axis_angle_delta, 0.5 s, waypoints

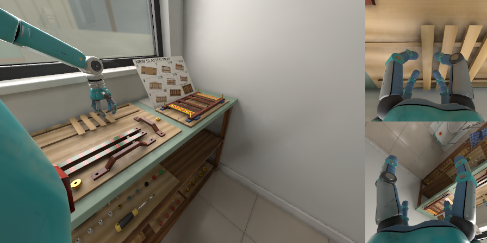R 444 -61 394, 0 0 -100, 0 100 0, 126, tips 0 -73 123, 72 0 123, 0 72 123, -72 0 123. L 294 705 49, -1 0 -100, -70 -71 1, 46, tips 0 29 123, 30 0 123, 0 -30 123, -30 0 123. Base. Head 42 32. Camera 143 60 331, 63 57 -53, 67 -74 0

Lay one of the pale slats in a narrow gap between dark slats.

right position: 0.0 0.0 0.0; rotation: 0.04 -0.96 0.27 0.1
left position: -0.1 0.1 -2.0; rotation: -0.07 -0.07 -1.00 0.5; gripper: 4.6; thumb: 0.0 0.1 0.0; index: 0.0 0.0 0.0; middle: 0.0 0.0 0.0; ring: 0.0 0.0 0.0
base: -0.1 0.0 0.0
head: -0.9 -0.3
